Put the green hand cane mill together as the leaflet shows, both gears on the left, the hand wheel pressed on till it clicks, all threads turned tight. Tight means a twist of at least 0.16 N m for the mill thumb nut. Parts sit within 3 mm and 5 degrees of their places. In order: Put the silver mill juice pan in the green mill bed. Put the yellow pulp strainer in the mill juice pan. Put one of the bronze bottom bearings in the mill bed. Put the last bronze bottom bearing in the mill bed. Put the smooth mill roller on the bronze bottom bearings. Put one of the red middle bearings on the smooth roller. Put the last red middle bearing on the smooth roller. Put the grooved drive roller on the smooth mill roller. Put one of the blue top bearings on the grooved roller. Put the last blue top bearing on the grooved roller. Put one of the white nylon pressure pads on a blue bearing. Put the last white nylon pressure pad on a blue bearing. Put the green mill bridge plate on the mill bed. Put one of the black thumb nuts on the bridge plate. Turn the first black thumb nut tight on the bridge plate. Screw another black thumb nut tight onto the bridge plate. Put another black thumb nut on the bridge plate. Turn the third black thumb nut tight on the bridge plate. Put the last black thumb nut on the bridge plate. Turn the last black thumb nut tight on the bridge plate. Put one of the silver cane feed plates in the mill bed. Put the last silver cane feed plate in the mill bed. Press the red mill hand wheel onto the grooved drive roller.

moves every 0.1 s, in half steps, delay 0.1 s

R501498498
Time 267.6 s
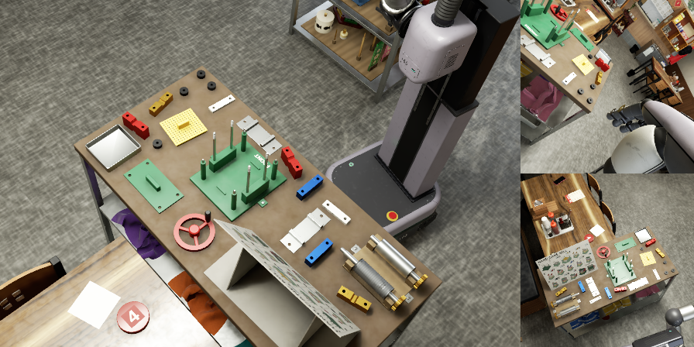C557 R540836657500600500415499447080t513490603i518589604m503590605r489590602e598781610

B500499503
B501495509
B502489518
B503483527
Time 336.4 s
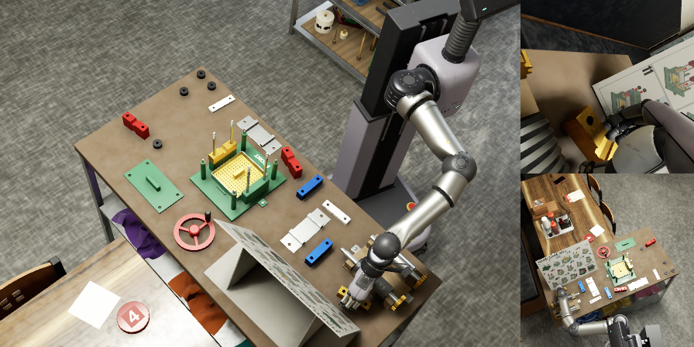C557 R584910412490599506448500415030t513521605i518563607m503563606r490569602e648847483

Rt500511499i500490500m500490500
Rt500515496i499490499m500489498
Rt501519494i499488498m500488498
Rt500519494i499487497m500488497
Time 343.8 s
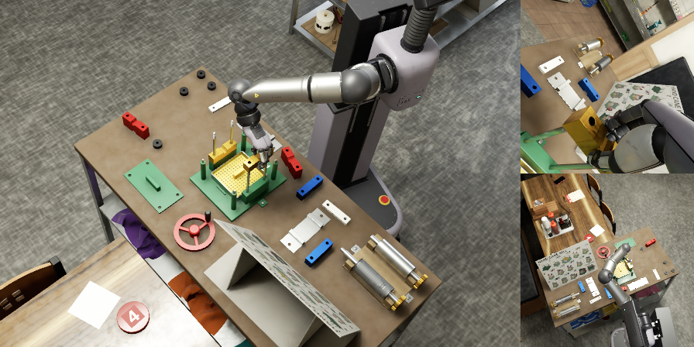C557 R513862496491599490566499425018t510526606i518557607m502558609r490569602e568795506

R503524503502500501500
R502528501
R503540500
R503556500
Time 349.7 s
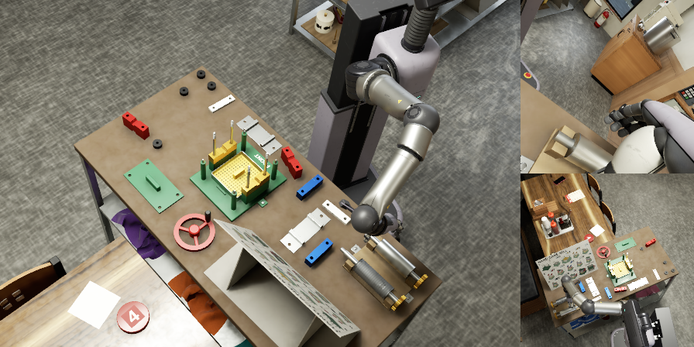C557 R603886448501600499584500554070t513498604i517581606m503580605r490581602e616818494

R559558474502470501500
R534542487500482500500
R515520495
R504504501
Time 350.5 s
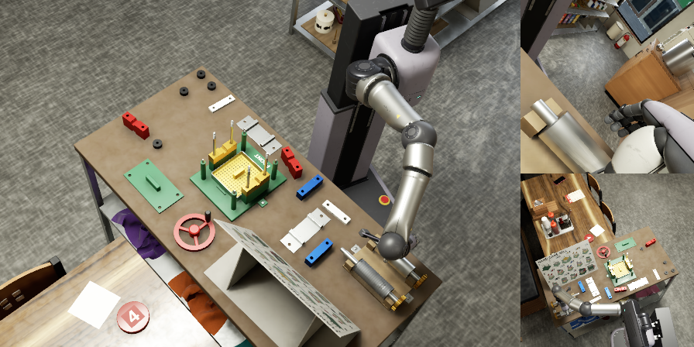C557 R613895444500600500573500568070t513498604i517581606m503580605r490581602e616826491

R503536500
R503548500
R502550501500498500500
R502548501
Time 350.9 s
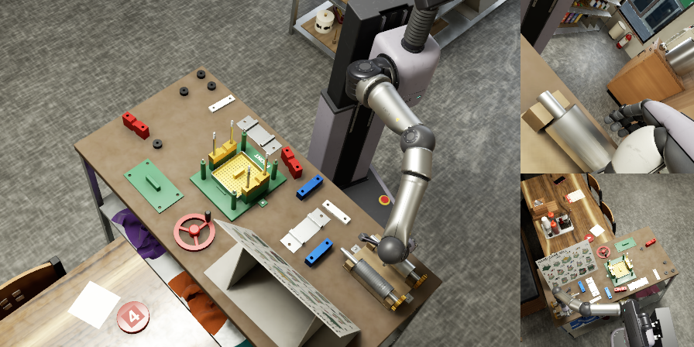C557 R613902443500600500572500569070t513498604i517581606m503580605r490581602e616831490

R500546503
R500530503
hold
hold
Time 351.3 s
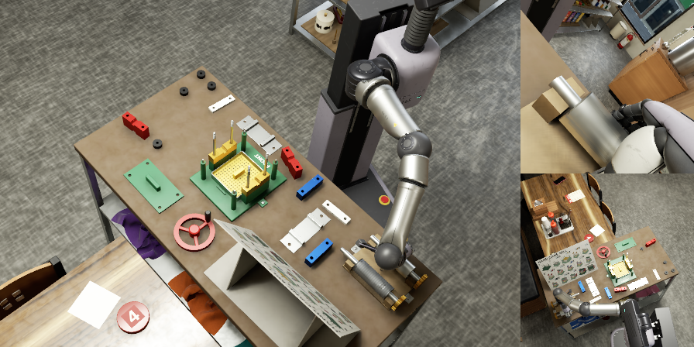C557 R613909443500600500572500569070t513498604i517581606m503580605r490581602e615835489

hold
Rt500508500i500495500m500494500r500494500
R502498501t500521501i500484501m500485501r500481500
Rt500532500i501484501m499489503r498485501
Rt501532498i502481499m499488501r498487501
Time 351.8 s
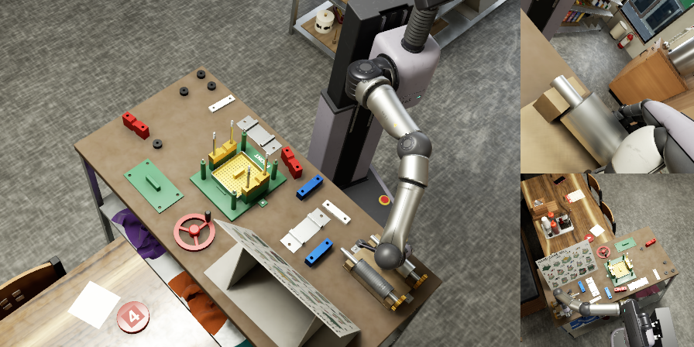C557 R613909443500600500572500569048t513510605i517571606m503571606r489569603e615835489

Rt501524497i501481497m500487500r500488500
Rt503530491i500481495m501485498r501488500
Rt504536487i499481495m501486498r501487499
Rt502536487i499482495m501485496r501486498
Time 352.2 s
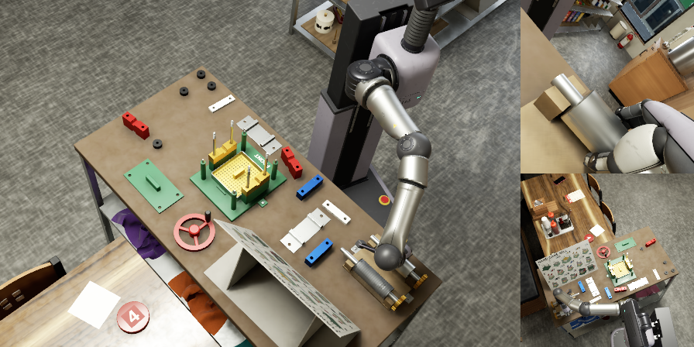C557 R613909443500600500572500569024t513523606i520561605m503558607r488561605e615835489

Ri499482495m501484495
Rt501535487
Rt500536487i498482495
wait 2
R502474504
R502452504
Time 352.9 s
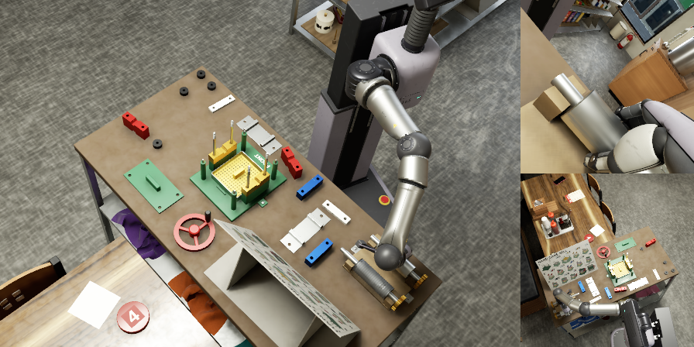C557 R613909443500600500572500569024t512523606i520561605m503557608r488560605e615835489

R502430504
R502422504
R502430504t504536487
R500454503
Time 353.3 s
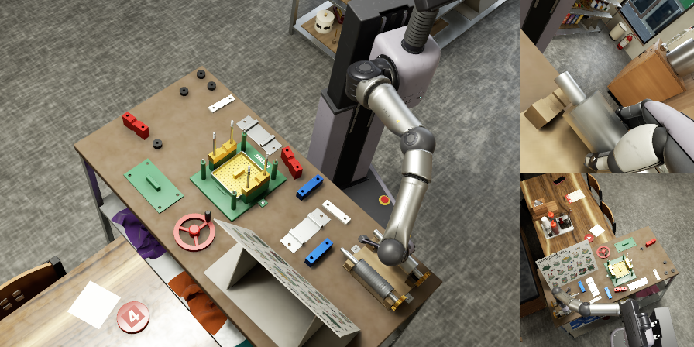C557 R613899443499600500572500569024t512523606i520561605m503558608r488561606e616829491

Rt503536487
Rt500536487
Rt498536487
R499484507t497536486
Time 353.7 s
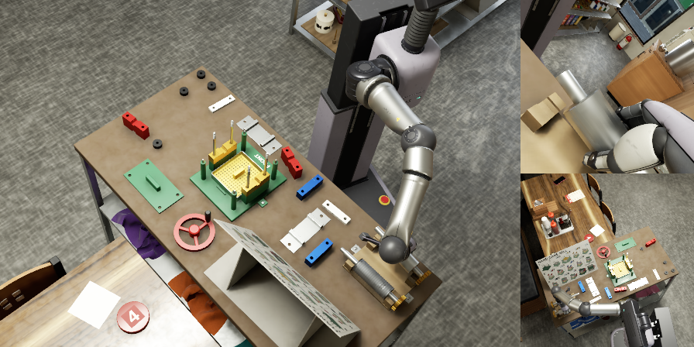C557 R613898443499600501572500569024t513523606i519561605m503558608r488560606e616828491

R484468513
R463452519497500497500
R436450529
R418458538
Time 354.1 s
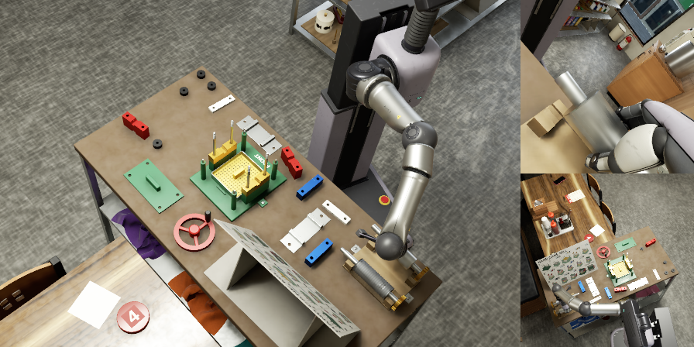C557 R607893445500600500572500569023t511523606i519561605m503558608r487561606e615824492

R415468538497498497500
R427472533
R455476522
R480482514498500499500
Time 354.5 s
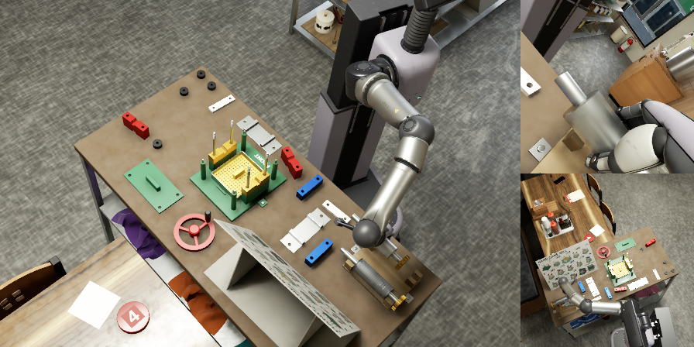C557 R594890450501600499572500570023t511523606i519561605m503558608r487561606e613820492

hold
hold
R502486504
hold
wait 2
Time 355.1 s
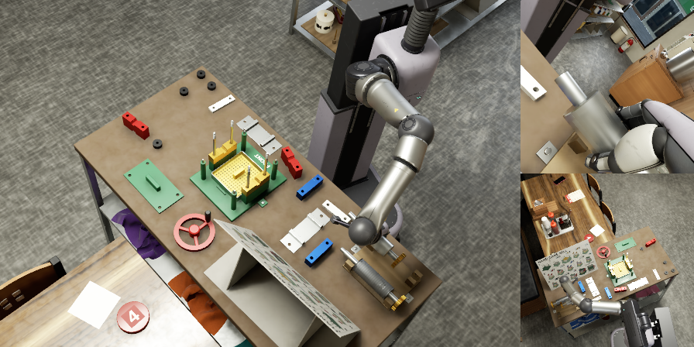C557 R593890450501600499572500570023t511523606i519561605m503558608r487561606e612820492

R502484507497500497500
hold
hold
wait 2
B497499500
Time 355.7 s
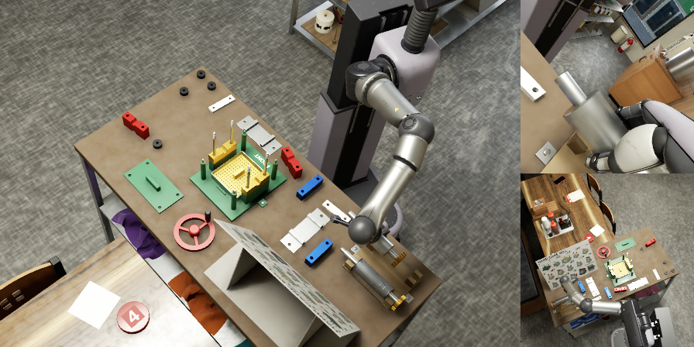C557 R593890451501600498572500570023t511523606i519561605m503558608r487561606e613819492

B487496500
B474491500
B462487500
B452484500
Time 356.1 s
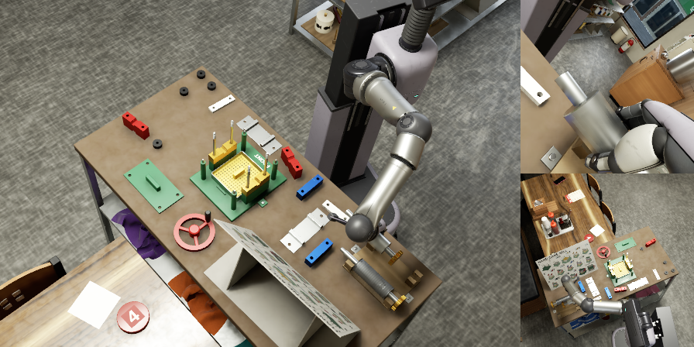C557 R586890458501600499572500570023t511523606i519561605m503558608r487561606e605819500

B446482499
B444481499
B445481500
B450483500
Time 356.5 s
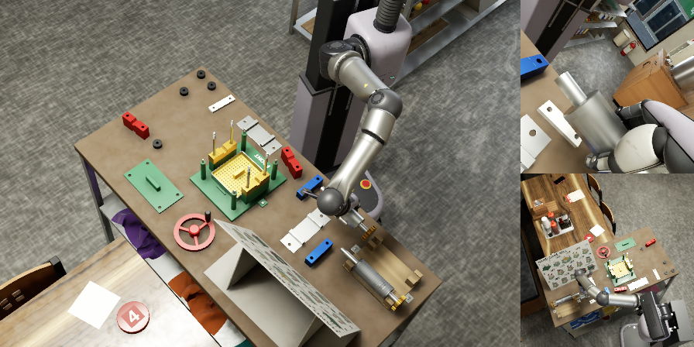C557 R570890475501600498572500570023t511523606i519561605m503558608r487561606e587819518

R503488503 B459486500
B471490500
B483495500
hold
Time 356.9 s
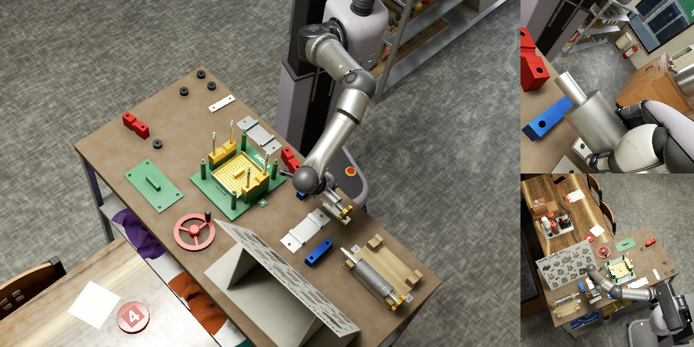C557 R558890487501600498572500570023t511523606i519561605m503558608r487561606e577819529

hold
hold
hold
hold
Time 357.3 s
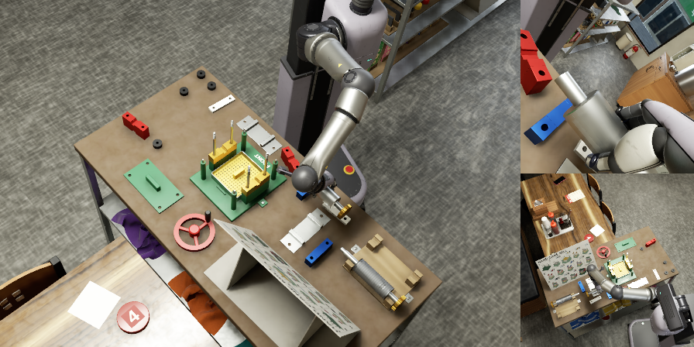C557 R558890487501600499572500570023t511523606i519561605m503558608r487561606e577819529

hold
hold
hold
R480468533
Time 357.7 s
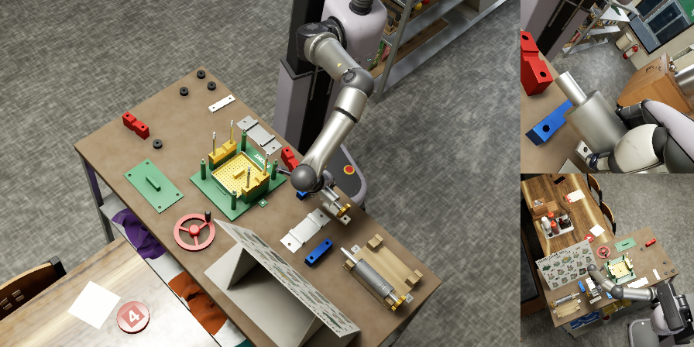C557 R558890487501600498572500570023t511523606i519561605m503558608r487561606e577819529

R457446563e499448523
R441428591497502497500e491422535
R437420602e489420541
R434418602497500497500e486426541
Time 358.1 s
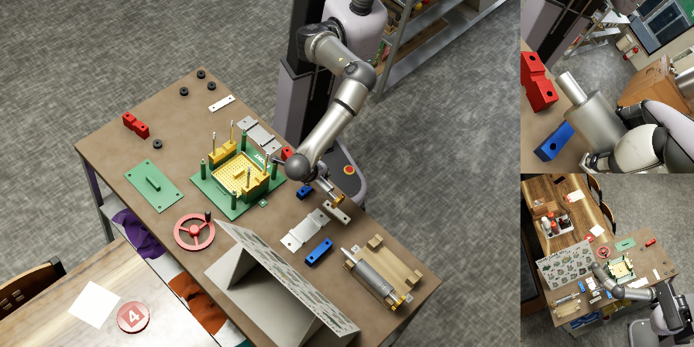C557 R550883497502600498572501569023t510523606i519561605m503558608r487561606e577809534

R428416594e480438536
R419416580498500496500e467446527
R409416567e450454518
R397418547e434464507
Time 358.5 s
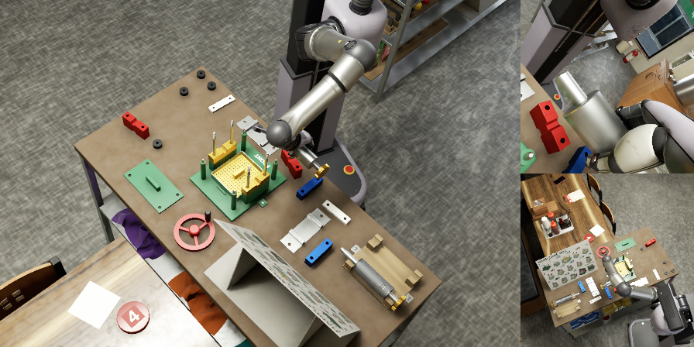C557 R537871512503600496572500569023t510523606i519561605m503558608r487561606e573799539

R389422526498500499500e419476499
R381430504498500499500e403490488
R380444487e392506482
R380470474498500499500e384524475
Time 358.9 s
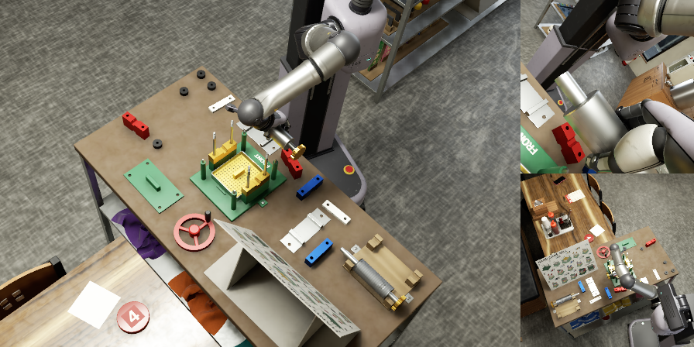C557 R514858515504600496572500569023t510523606i519561605m503558608r487561606e557797538

R391500468e387540472
R423542476e414548471
R459576486e448546474
R488596498497500500500e474544475
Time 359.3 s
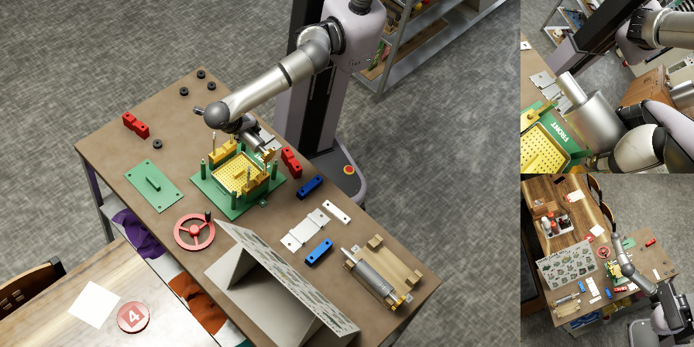C557 R499863510505600496572499569023t510523606i519561605m503558608r488561606e542804533

R503600503e485544474
R503596505e491550474
R503584505e489548475
R500552506e489532485
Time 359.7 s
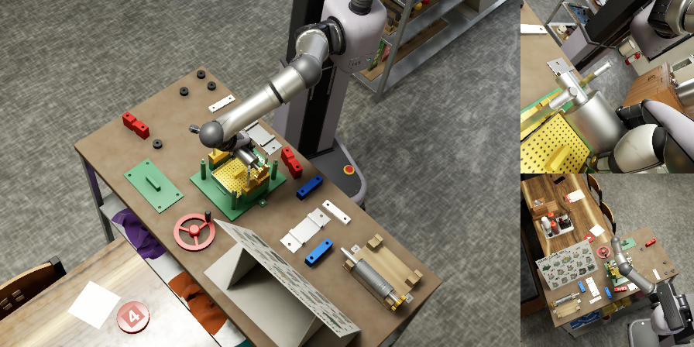C557 R499883509504600496572500569023t510523606i519561605m503558608r487561606e540813528

Re492514494
hold
R505486507
hold
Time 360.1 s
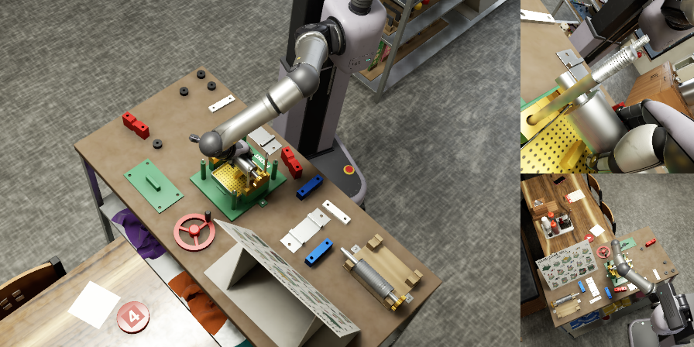C557 R498889509504600495572500569023t510523606i519561605m503558608r487561606e540815527

hold
R502496504497500497500
R502506504497498497500
R502512504
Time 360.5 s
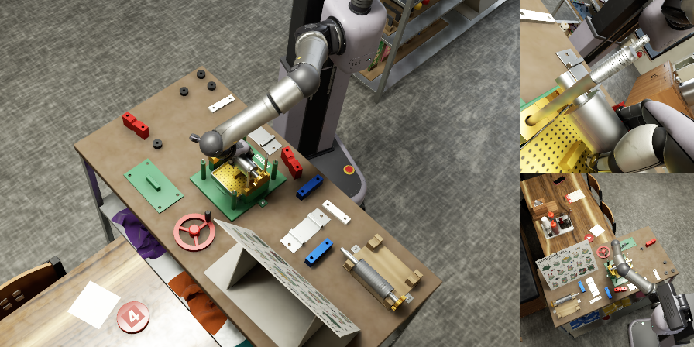C557 R499890509505600495572500569023t510523606i519561605m503558608r487561606e540816527

R502514504
R502516504
R503518505
R503510505
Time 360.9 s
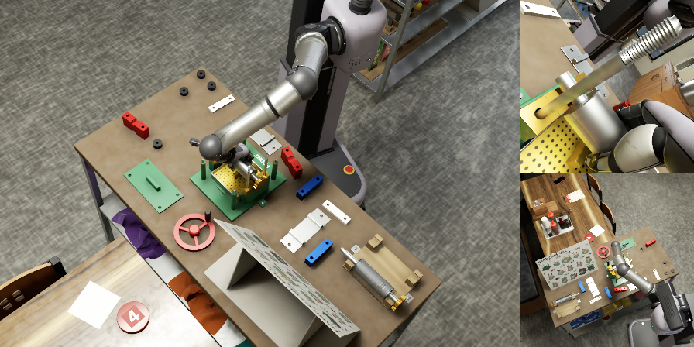C557 R498895509505600495572500570023t510523606i519561605m503558608r487561606e539819526

hold
hold
R502492504498500499500t503518496i500499500m500502500r500506500
Rt503483499i501519500m500516501r499520500
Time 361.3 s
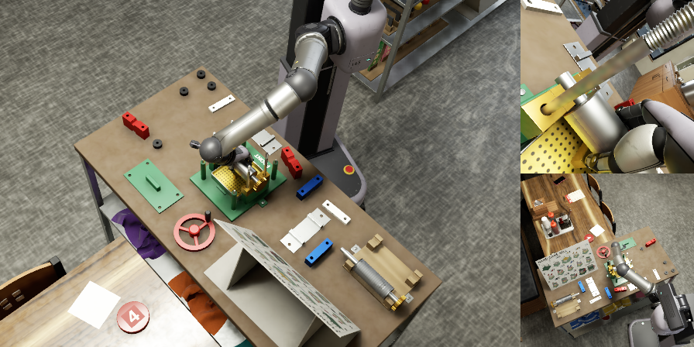C557 R499896509505600495572500570023t510523606i519561605m503558608r487561606e539819526

Rt507465496i500519500m500517501r500520499
Rt509464494i500520498m501517500r499520498
R503506503t502478496i499510498m500512498r501504498
Rt496497499i499500500m500505497r501498498
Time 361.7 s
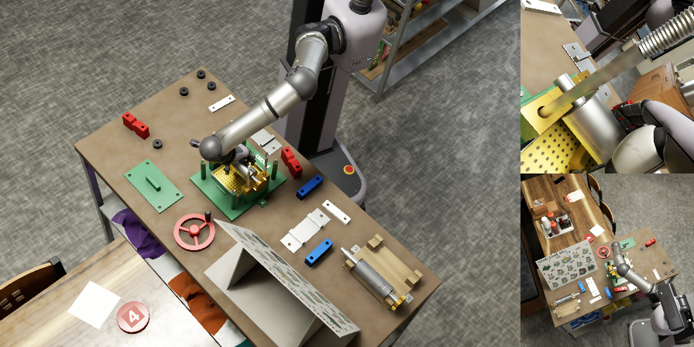C557 R499896510506600494572500570075t519492603i520583605m504577609r487584605e539819526

R500506500t494507502i498495501m500500497r502498499
Rt496509502r502497498
hold
Rt500504501
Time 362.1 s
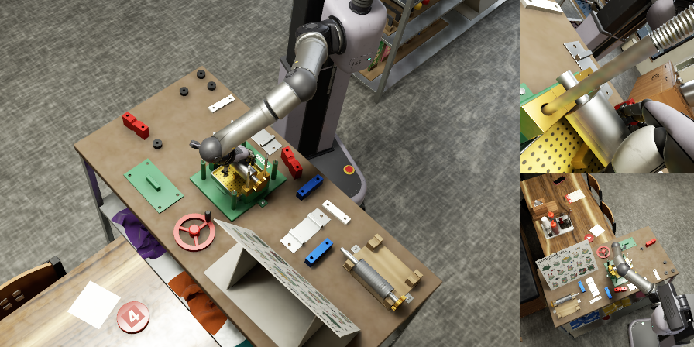C557 R499897510506600494572500570069t513497604i518580605m504578606r489580603e538819526

Rt500502500i500499500
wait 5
R501500498
hold
hold
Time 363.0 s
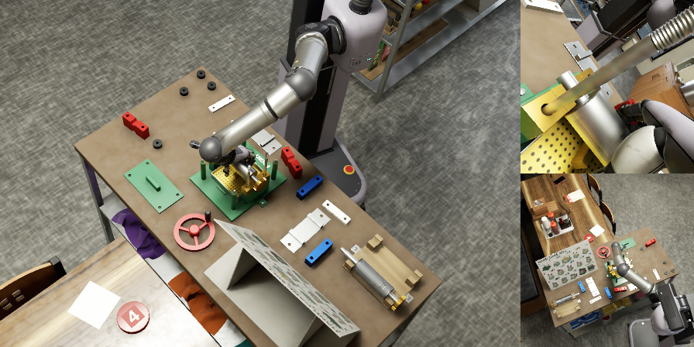C557 R499897509506600494572500570066t513500604i518579605m504578606r490579602e538820526

hold
hold
R502460501t500506500i500492500m500492500r500495500e502476510
R503420503i500490500m500490500e510456516
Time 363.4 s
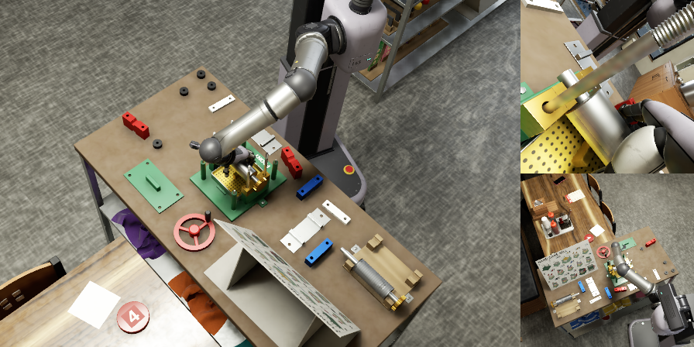C557 R499896509506600494572500570063t513501604i518577605m504577606r490578602e538819526

R506390508500502500500t500506500i500496500m500495500r500495500e517440523
R516388519500504500500t500506500i500496500m500496500r500495500e526438525
R539420546500510500500t500505500m500498499r500495500e548436527
R565460571498514499500t501520498i500488499m500493499
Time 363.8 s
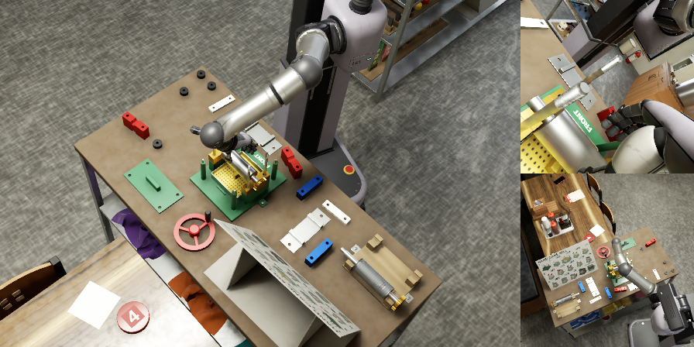C557 R503877514505600493574500567046t513510604i518569605m504569605r490570602e543808530

R590496582498518499500t500506500i500497500m500498500
R607516575498520499500t500497500i500502500m500501500
R618530553500520497500
R622540530500520497500
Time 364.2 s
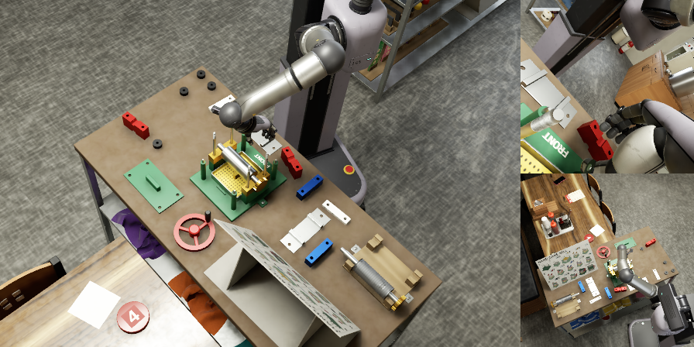C557 R518879525505599491581501559043t513512604i518567605m504568605r490569602e559800535

R621552506500520497500t500498500
R613562491498520499500
R587574487497516497500
R556578490497514497500
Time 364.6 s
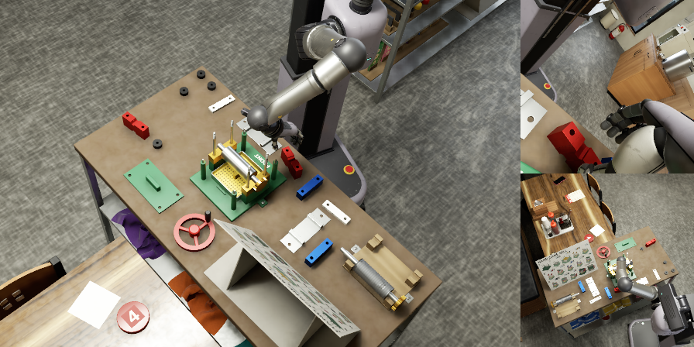C557 R539892524505599490587500549045t513510604i518568605m504569605r490569602e570801537

R527556496
R511528499
hold
hold
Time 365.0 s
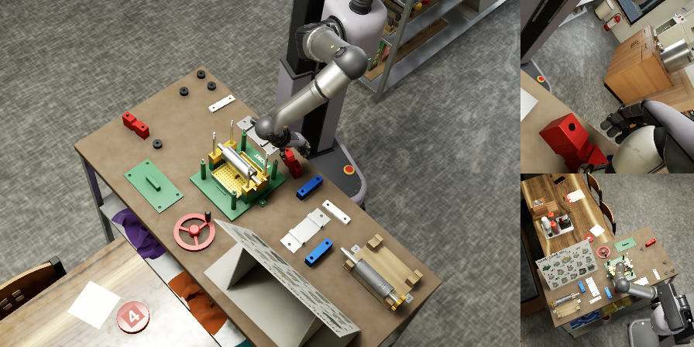C557 R541897523506599489589500546045t513510604i518568605m504569605r490569602e570805534

hold
R500516500
R500532500
R500544500
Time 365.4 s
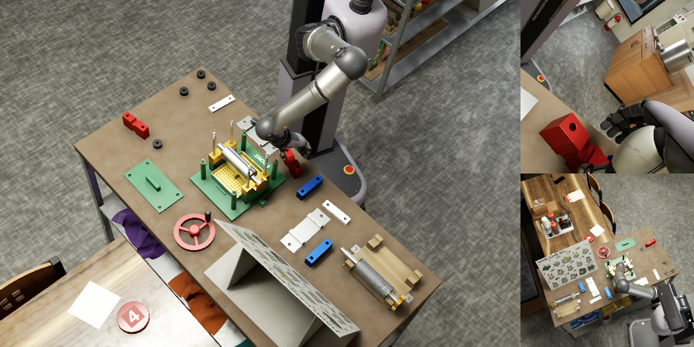C557 R541900523506599489589500546045t513510604i518568605m504569605r490569602e570806533

R502542501
R502528501
R502512501
hold
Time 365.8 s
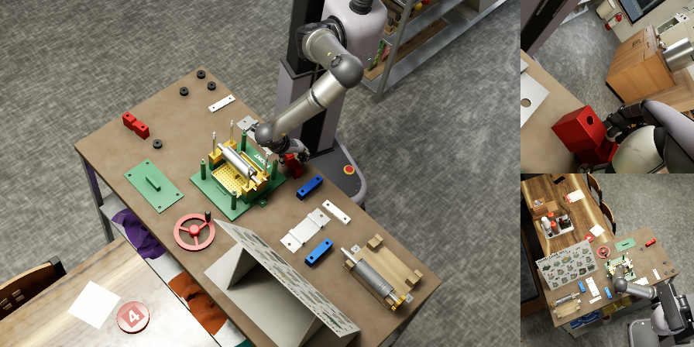C557 R541906523506599489589500546045t513510604i518568605m504569605r490569602e568809531

hold
Rt500507500i500494500m500494500
Rt500520500i501493501m499492502
Ri501493501m499492502
Rt500514500i500493501m499492501
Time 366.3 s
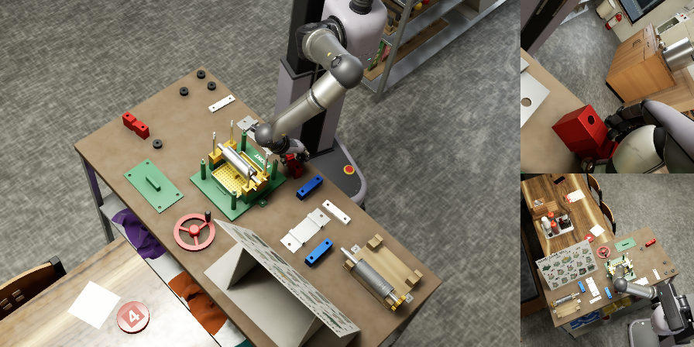C557 R541906523506599489589500546022t513526605i519561606m503561607r490569602e568809531

Rt500510499i500492500m500490499
Rt501513498i500491500m501489499
R502500501t501518495i500491500m501489499
Rt502522493i499490499m501488498
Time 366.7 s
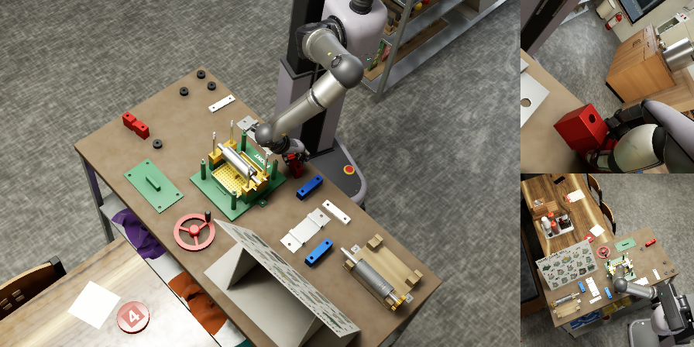C557 R541905523506599489589500546019t513527606i519559608m503558608r490569602e568809531

Rt501520493i499488498
Rt500520493
Rt499519493
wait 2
R500474500499502502500
R500448500499508502500
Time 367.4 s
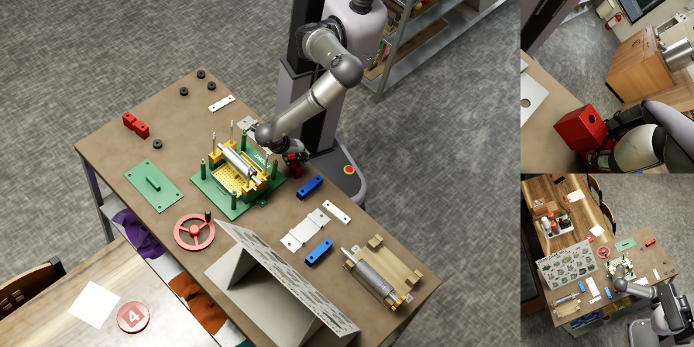C557 R541904523506599489589500545019t511527606i519558608m503558609r490569602e568809531

R502422501500520500500
R502408501500532500500
R500404500500540500500
R497404497500544500500
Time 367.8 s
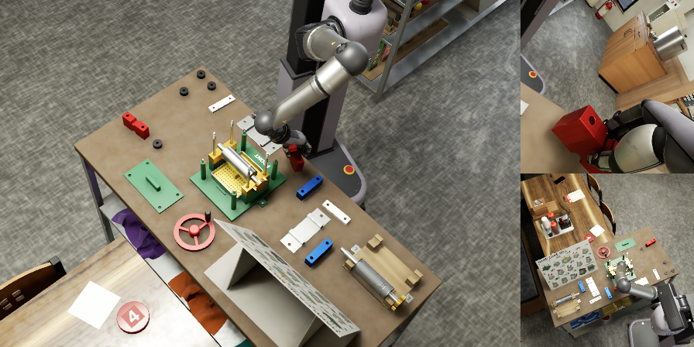C557 R541890523504599488595500531019t510527606i519558608m503558609r490569602e571800538

R494406495500544500500
R494406492500544500500
R489406488500544500500
R486408486500544500500
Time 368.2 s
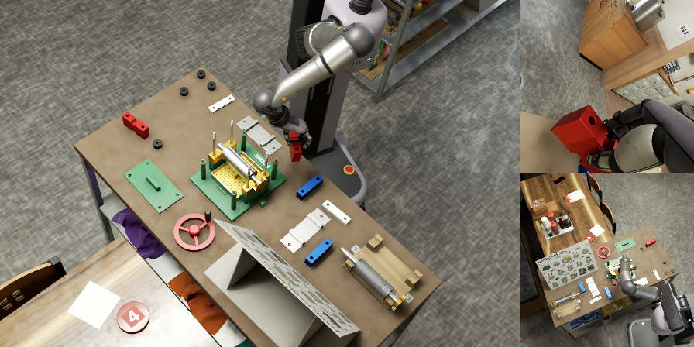C557 R539872521500599488600500500018t510527605i519557608m503558609r490569602e574793546

R480410480500544500500
R477414475500544500500
R469420468498544499500
R461426462498544499500
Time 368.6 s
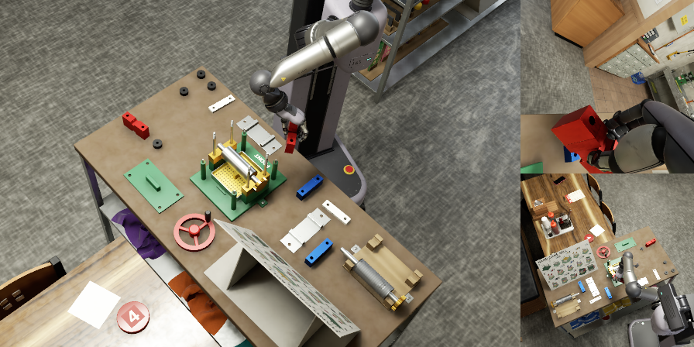C557 R534857516497599488596500473018t510527605i519557608m503558609r490569602e576789552

R454436455500544500500
R449444452500544500500
R444458445500544500500
R441470442498544499500
